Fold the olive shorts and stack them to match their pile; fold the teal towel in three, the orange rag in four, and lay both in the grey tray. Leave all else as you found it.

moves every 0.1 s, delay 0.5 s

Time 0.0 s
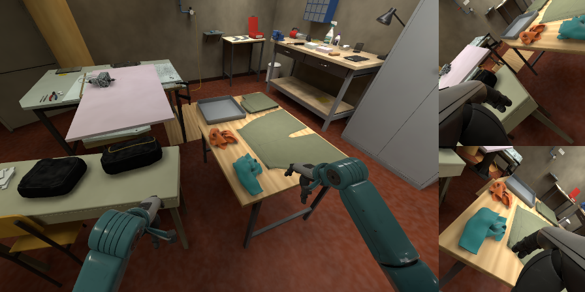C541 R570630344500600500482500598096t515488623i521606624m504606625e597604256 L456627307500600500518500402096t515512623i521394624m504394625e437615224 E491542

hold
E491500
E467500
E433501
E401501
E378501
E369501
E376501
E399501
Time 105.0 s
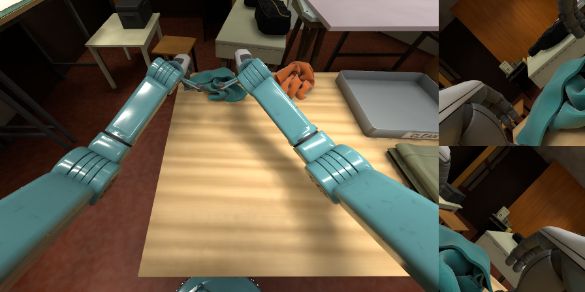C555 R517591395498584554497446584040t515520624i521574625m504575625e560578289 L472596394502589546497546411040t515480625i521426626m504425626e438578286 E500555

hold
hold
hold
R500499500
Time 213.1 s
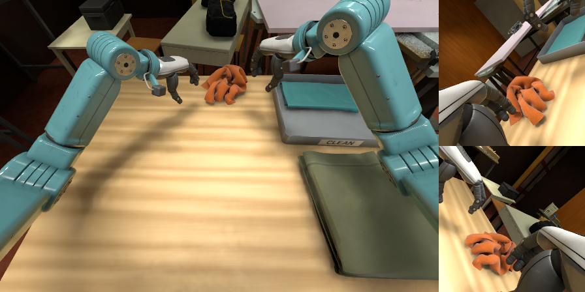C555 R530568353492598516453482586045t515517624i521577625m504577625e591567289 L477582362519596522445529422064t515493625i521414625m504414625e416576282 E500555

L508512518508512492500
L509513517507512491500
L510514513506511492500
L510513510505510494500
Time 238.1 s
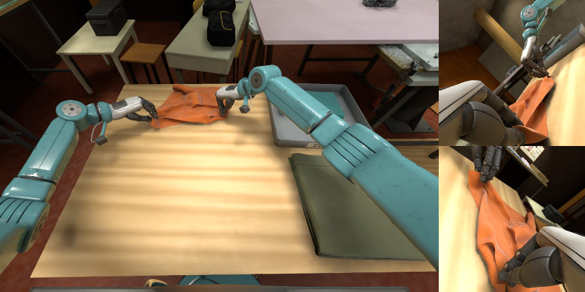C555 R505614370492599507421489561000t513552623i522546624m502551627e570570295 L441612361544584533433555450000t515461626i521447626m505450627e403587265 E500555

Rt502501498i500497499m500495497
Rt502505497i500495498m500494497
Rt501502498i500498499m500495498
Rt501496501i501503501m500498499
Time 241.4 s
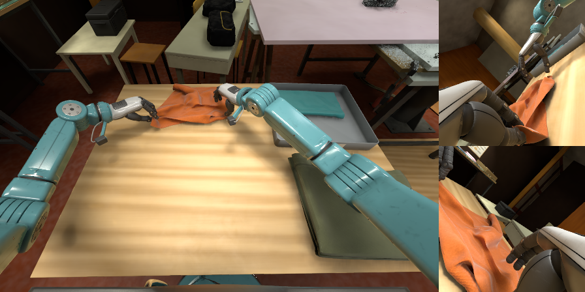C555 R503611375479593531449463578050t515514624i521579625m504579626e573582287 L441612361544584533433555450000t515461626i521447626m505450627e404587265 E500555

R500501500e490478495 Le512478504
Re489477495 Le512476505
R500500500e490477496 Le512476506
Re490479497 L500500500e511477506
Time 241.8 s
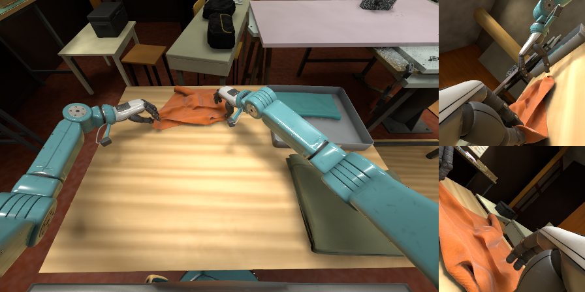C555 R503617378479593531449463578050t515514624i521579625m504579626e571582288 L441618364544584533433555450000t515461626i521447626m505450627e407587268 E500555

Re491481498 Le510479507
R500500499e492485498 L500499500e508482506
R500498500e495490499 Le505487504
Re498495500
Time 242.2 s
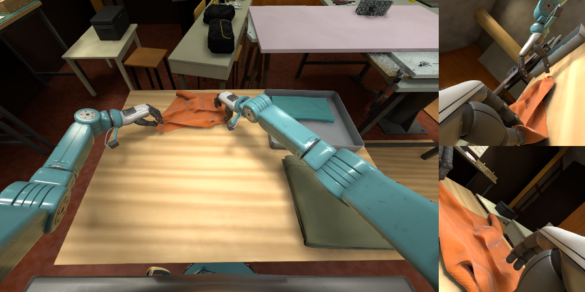C555 R503626382479593531449463578050t515514624i521579625m504579626e567581290 L441627368544583533433555450000t515461626i521447626m505450627e412586274 E500555

hold
hold
R500499500
hold
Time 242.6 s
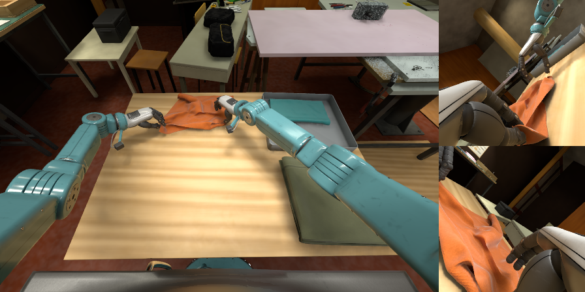C555 R503631384479593531449463578050t515514624i521579625m504579626e564580292 L441632370544583533433555450000t515461626i521447626m505450627e415584279 E500555

hold
R498501501501501500500
R496501501502502501500
R494503502502503501500
R494505503503503502500
R495508503503503502500
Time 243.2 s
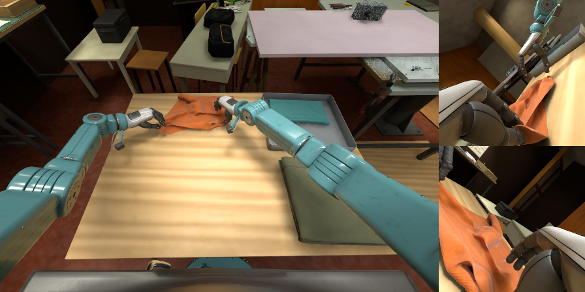C555 R503631384479593531449463578050t515514624i521579625m504579626e564580292 L441633370544584533433555450000t515461626i521447626m505450627e415584280 E500555

R497509502503503501500
R498509502
R499508502501501500500
R500505501
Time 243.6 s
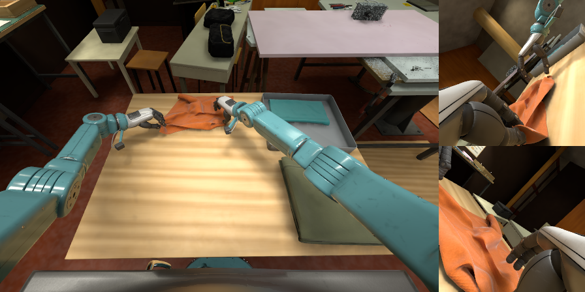C555 R501632385479592534452460578050t515514624i521579625m504579626e560581291 L441632370544584533433555450000t515461626i521447626m505450627e415584280 E500555

hold
R501502498
R502502495
R502502491
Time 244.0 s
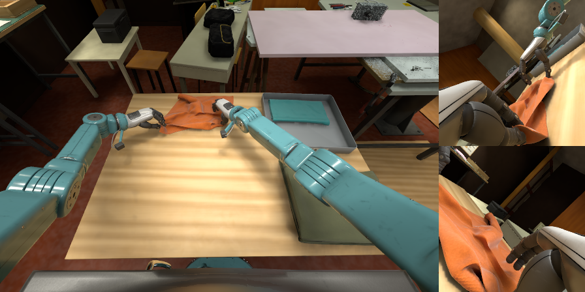C555 R500636386479590538455457578050t515514624i521579625m504579626e556581290 L441632370544584533433555450000t515461626i521447626m505450627e415584280 E500555

R503501488
R503501487t500497501
R504501487t500496501
R504501487
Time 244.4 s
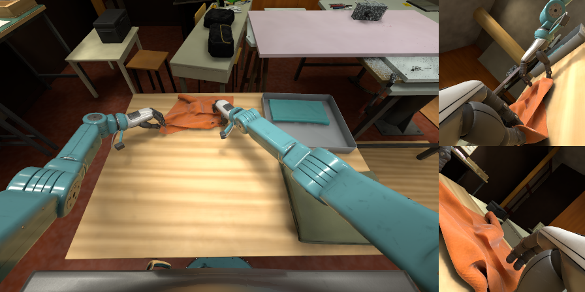C555 R500636386479590538456456578049t515516624i521579625m504579626e556583289 L441633370544584533433555450000t515461626i521447626m505450627e415584280 E500555

R504502487
R503502486t500496500
R504502486
R504502487t501495500
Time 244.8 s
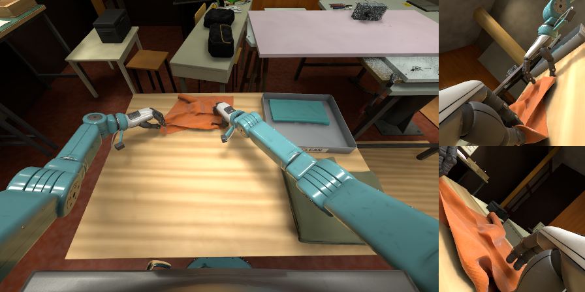C555 R501636381479590538456456578048t515516624i521579625m504579626e561588284 L441632370544584533433555450000t515461626i521447626m505450627e415584280 E500555

R503502487
R503502486
R504502486500501500500
R504502487
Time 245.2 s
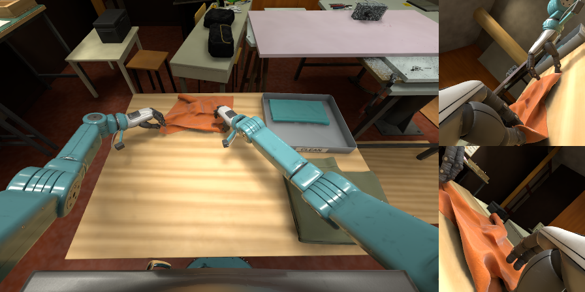C555 R502636375479590538456456578049t515516625i521579625m504579626e564593279 L441632370544584533433555450000t515461626i521447626m505450627e415584280 E500555

R503502489500500500500t500495500
R503502492
R502502493
hold
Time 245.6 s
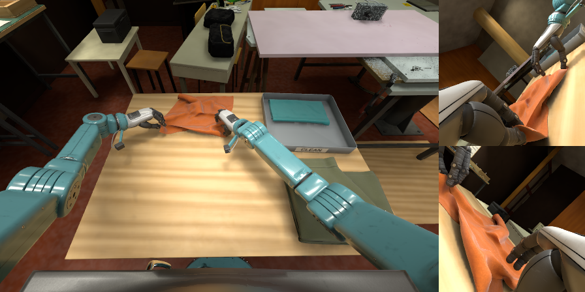C555 R504636369479590538456456579049t516515625i521579625m504579626e567597274 L441632370544584533433555450000t515461626i521447626m505450627e415584280 E500555

R501502498t499495500
hold
hold
R501504499496499498500t499499500i500498500m500497500
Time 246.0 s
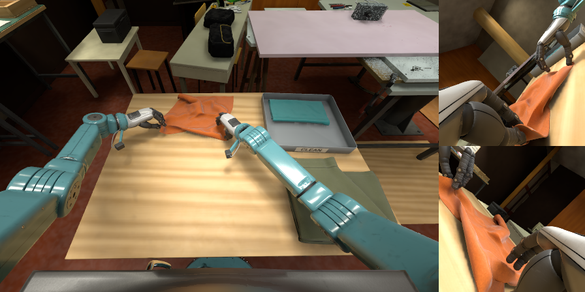C555 R505636366479590539456456578050t516514624i521579625m504579626e569599271 L441632370544584533433555450000t515461626i521447626m505450627e415584280 E500555

R501505499492497496500t499502500m500498500
R501505500491497495500t500513498i499491499m500495499
R500504501491497494500t499500500i500499500m500499500
R499503501491497494500t500509499i500493499m500495499
R499502502491496495500t499494501i500502500m501500500
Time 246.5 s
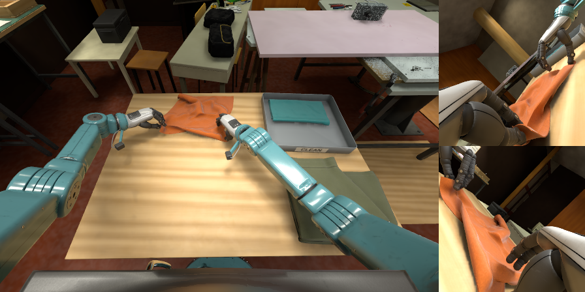C555 R505636365479590538456456579050t516514624i521579625m504579626e569599271 L441632370544584533433555450000t515461626i521447626m505450627e415584280 E500555

R499503501491496495500t499494501
R498502502491497495500t499491502
R498503501491497494500t499492501m500501500
R499504501491497494500t499493501i500501501
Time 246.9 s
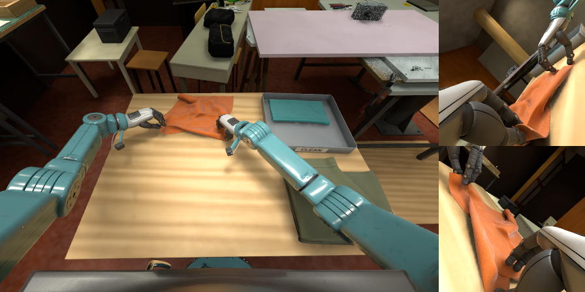C555 R505638365485595526450470581038t516522623i521574625m504575625e569594278 L441632370544584533433555450000t515461626i521447626m505450627e415584280 E500555

R499504501491497494500t499493500
R499504501492497494500
hold
R501502500499499499500
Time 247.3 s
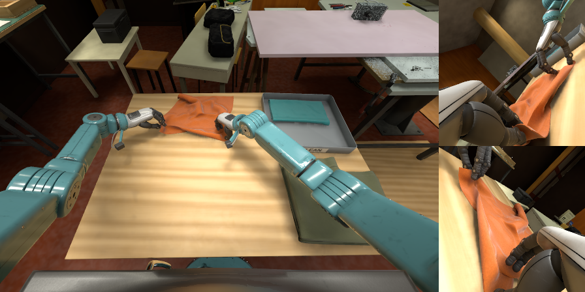C555 R504639365491599512444485582040t515520624i521575625m505575625e566588284 L441632370544584533433555450000t515461626i521447626m505450627e415584280 E500555

hold
R501501500500500500500t499498500
hold
Rt499499500
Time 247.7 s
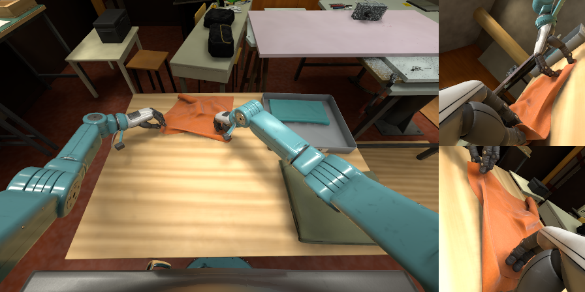C555 R504640365500600501440500580044t515517625i521576626m505575625e562583289 L441632370544584533433555450000t515461626i521447626m505450627e415584280 E500555

R500501500
Rt500502500i500496499m500497500
Rt500505500i500494499m500496500
Rm500496500
Rt500505500i500496500m500496500
Rt500504500i500497500m500496500
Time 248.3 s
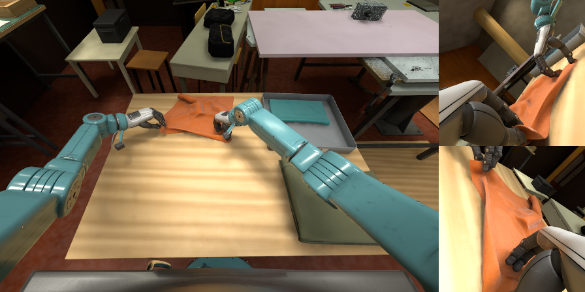C555 R504640365500600500440500580044t515516624i521576626m505575625e562583289 L441632370544584533433555450000t515461626i521447626m505450627e415584280 E500555

Rt500504500i500497500m500496500
Rt500505500i500496500m500496500
Rt500505500m500496500
Rt500505500i500497500m499496500
Rt500505500i500497500m499495500
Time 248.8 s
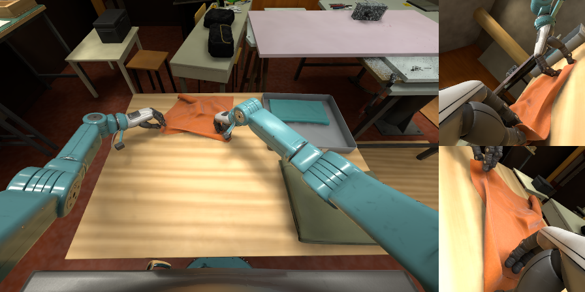C555 R504640365500600500440501580034t515521624i521569625m505570625e562583289 L441632370544584533433555450000t515461626i521447626m505450627e415584280 E500555

Rt500505500i500497500m500495500
Rt500505500i500497501m500495500
Rt500505500i500496501m500495500
Rt500506500i500495500m500495500
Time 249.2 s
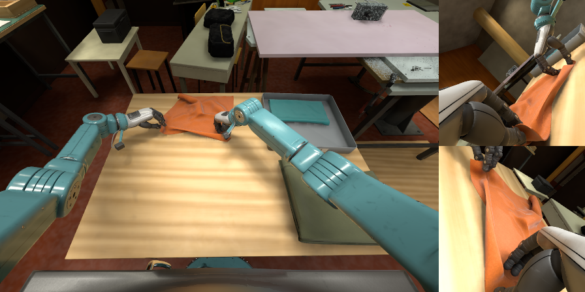C555 R504640365501600500440501580025t516526625i521565625m504565625e562583289 L441632370544584533433555450000t515461626i521447626m505450627e415584280 E500555

Rt500506500i500493500m500494500
Rt500506500i500493500m500494500
Rt500507499i500494499m500494499
Rt500507499i500493499m500493499
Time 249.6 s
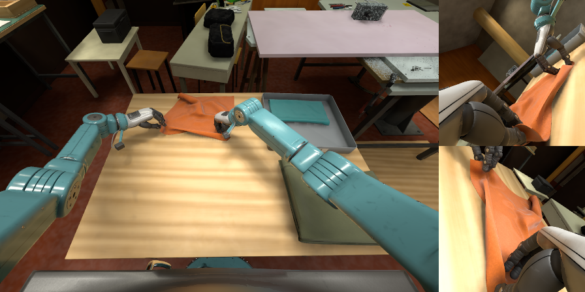C555 R504640365500600500440500580017t515530625i521562626m504561626e562583289 L441632370544584533433555450000t515461626i521447626m505450627e415584280 E500555

Rt500507499i500494499m500493499
Rt499501500i500494499
Rt500510497i499493498m501496498
Rt502524491i498485493m501491495
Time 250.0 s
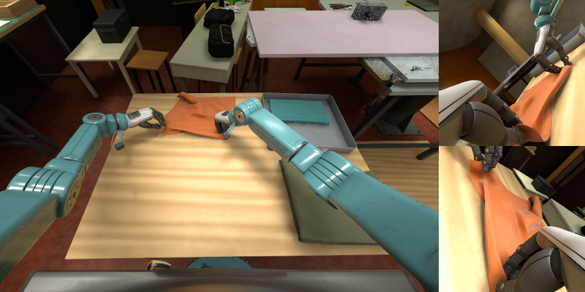C555 R504639365500600500440500580004t516536625i521554626m504554626e562583289 L441632370544584533433555450000t515461626i521447626m505450627e415584280 E500555

Rt504535484i497477489m501487493
Rt504538481i496477488m501486492
Ri494480489
Ri496478488
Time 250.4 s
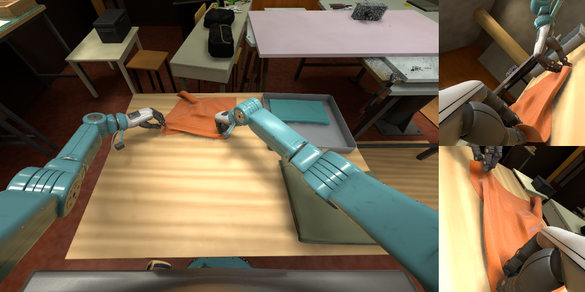C555 R504639365500600500440500580000t516536625i521551626m503551627e562583289 L441632370544584533433555450000t515461626i521447626m505450627e415584280 E500555

hold
Rt504537482
hold
hold
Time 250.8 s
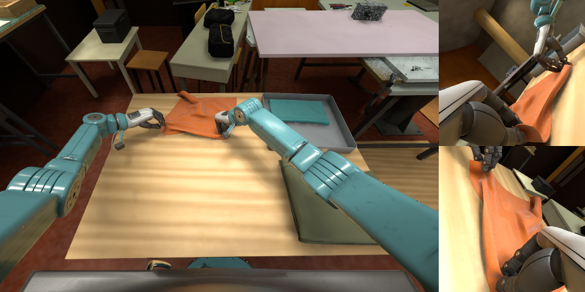C555 R504639365500600500440500580000t516536625i522549625m506551626e562583289 L441632370544584533433555450000t515461626i521447626m505450627e415584280 E500555

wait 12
R501494500501500501500 L499495500500499500500
R501485500502501502500 L498488499
R501473502504501503500 L497481498500498500500
R501466502504501503500 L498476498500497500500
R501463503504502503500e513495503 L498472499499496500500
R501463504504502503500 L498470500500496500500
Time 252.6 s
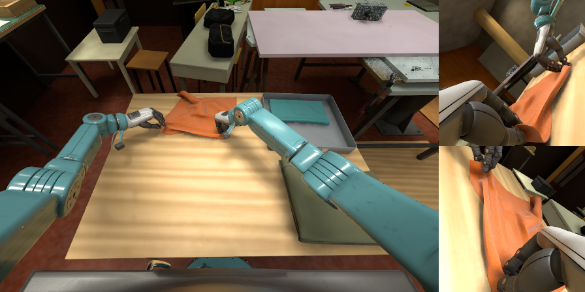C555 R504638365499600501440499580000t516537625i521550626m505551626e562584289 L441631370544584533433555449000t515461626i521447626m505450627e415584279 E500555

R501464506504501503500 L499469502500496500500
R500464507504501503500 L499468504500496500500
R500464508505502502500 L500467505500496499500
R500464509505502502500 L500466505500496499500
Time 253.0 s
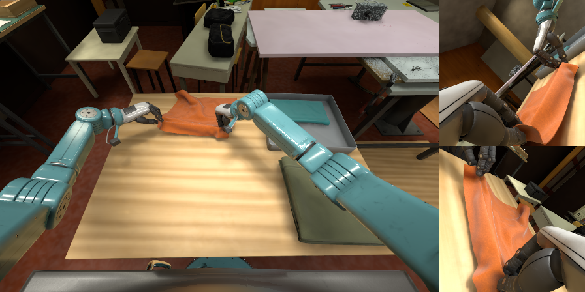C555 R504626366496600506442493581000t516537625i521550626m505551626e567583289 L440622370542584534435554447000t515461626i521447626m505450627e409586273 E500555

R501464510504501503500 L500465505500496500500
R501464509504501503500 L499465506501496500500
R501465508504501503500 L500466506500496500500
R501464508504502503500 L500465505500497500500
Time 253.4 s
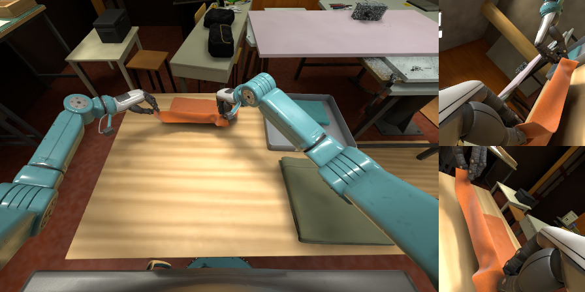C555 R504611369492599513444485581000t516537625i521550626m505551626e570580291 L440609371540584537439554443000t515461626i521447626m505450627e404584271 E500555

R500464508504502503500 L500465505500497500500
R500464507504501502500 L499465505500497500500
R500464507504501502500 L500466505500496500500
R501464506504501502500 L500466505500496500500
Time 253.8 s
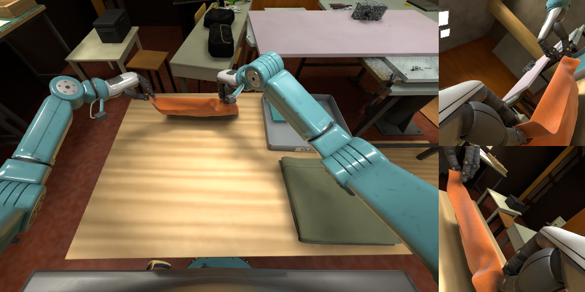C555 R504595373488597519446478581000t516537625i521550626m505551626e570576294 L439594373538584539442554439000t515461626i521447626m505451627e401580272 E500555

R501464506504501502500 L500465505500497500500
R500464506504501502500 L500465505500497500500
R500468505503501502500 L500468505501497500500
R500472504503501502500 L500472504
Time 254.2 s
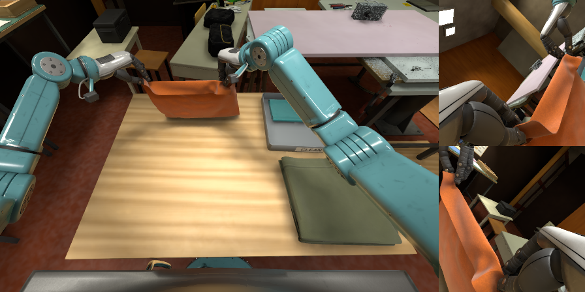C555 R504578377485596525449471581000t516537625i521550626m505551626e570570297 L439578376535584541446554436000t515461626i521447626m505451627e399575275 E500555

R500478503 L500478503500498500500
R501484503502500501500e502490504 L501484503
R501492502 L500492502500499500500
R501497501 L500497501
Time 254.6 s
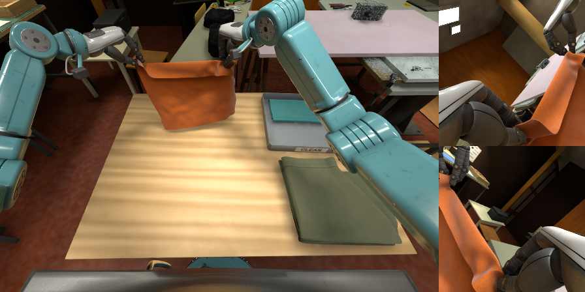C555 R505565379482594530451466580000t516537625i521550626m505551626e569564300 L439565378533584543448554434000t515461626i521447626m505451627e398569280 E500555

hold
hold
hold
hold
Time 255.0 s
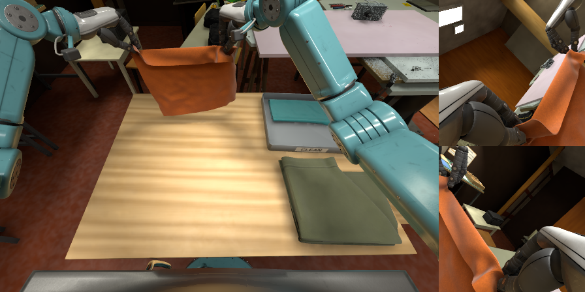C555 R505558380481593532452463579000t516537625i521550626m505551626e569560302 L439558379533584543449554433000t515461626i521447626m505451627e398565282 E500555

hold
hold
hold
hold
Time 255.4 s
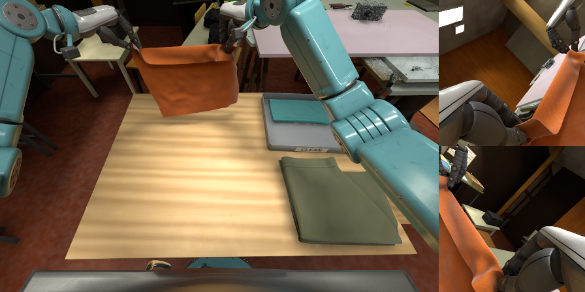C555 R505558380481593532452463579000t516537625i521550626m505551626e569560302 L439558379533584544449554433000t515461626i521447626m505451627e398565282 E500555

hold
hold
hold
hold
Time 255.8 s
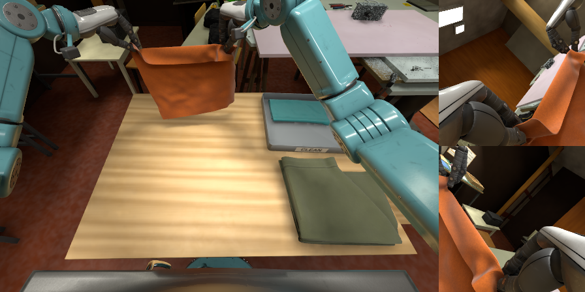C555 R505558380481593532452463579000t516537625i521550626m505551626e569560302 L439558379533584544449554433000t515461626i521447626m505451627e398565282 E500555

hold
hold
hold
hold
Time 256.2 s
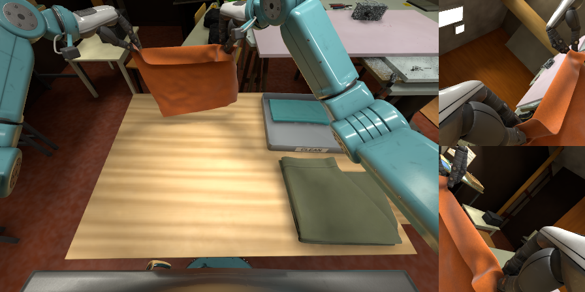C555 R505558380481593532452463579000t516537625i521550626m505551626e569560302 L439558379533584544449554433000t515461626i521447626m505451627e398565282 E500555

hold
hold
hold
hold
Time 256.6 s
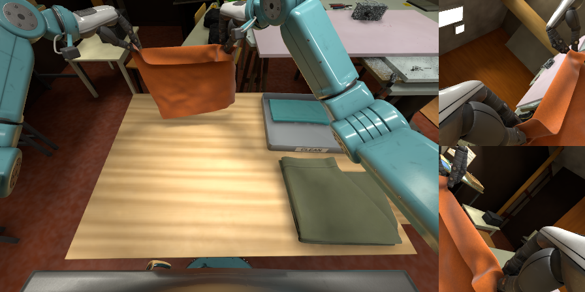C555 R505558380481593532452463579000t516537625i521550626m505551626e569560302 L439558379533584544449554433000t515461626i521447626m505451627e398565282 E500555

hold
hold
hold
hold
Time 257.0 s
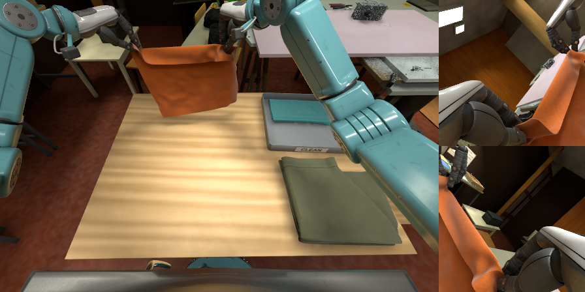C555 R505558380481593532452463579000t516537625i521550626m505551626e569560302 L439558379533584544449554433000t515461626i521447626m505451627e398565282 E500555

hold
hold
hold
hold
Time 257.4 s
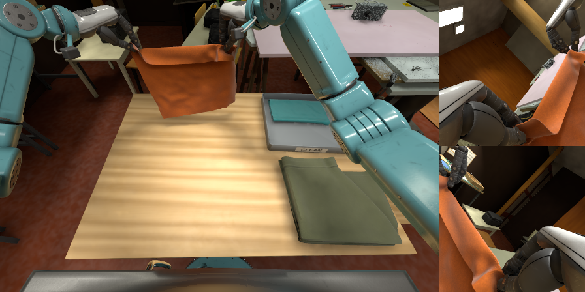C555 R505558380481593532452463579000t516537625i521550626m505551626e569560302 L439558379533584544449554433000t515461626i521447626m505451627e398565282 E500555

hold
hold
hold
hold
